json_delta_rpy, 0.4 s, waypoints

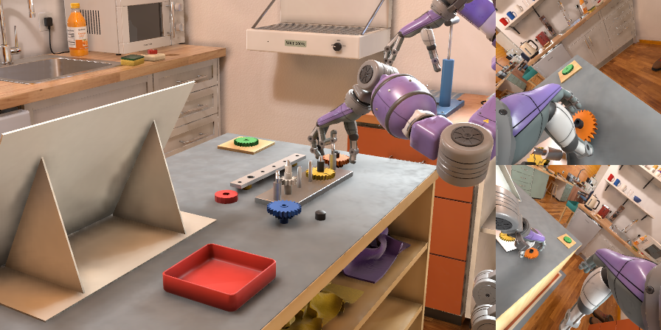R 353 38 215, 0 0 -100, 100 0 0, 96, tips 15 -12 123, 21 106 124, 4 106 125, -13 107 122. L 498 225 28, -1 0 -100, -97 25 1, 70, tips 15 -3 125, 24 -89 125, 6 -88 125, -10 -42 58. Base. Camera 188 1698 489, 32 -90 -31, -94 -34 -1

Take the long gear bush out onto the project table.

{"right": {"position": {"x": 0.0, "y": -0.1, "z": -0.1}}, "left": {"position": {"x": 0.1, "y": 0.1, "z": 22.9}, "grip": 0.75, "index": {"index_x": -1.0, "index_y": -1.4, "index_z": 0.0}, "middle": {"middle_x": -0.1, "middle_y": -1.4, "middle_z": -0.1}, "ring": {"ring_x": 0.0, "ring_y": 1.8, "ring_z": 7.4}}, "base": {"forward": 0.1, "left": -0.1, "turn_left": 0.0}}
